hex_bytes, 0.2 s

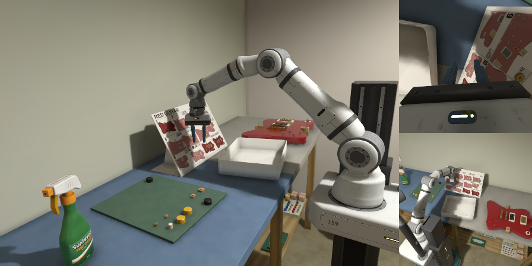R -21 362 1204, 0 100 0, -99 0 14, 36. Base. Camera 501, -1 26 96, 100 5 0

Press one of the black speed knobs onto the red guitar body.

800800800800800800ACF9F9803837
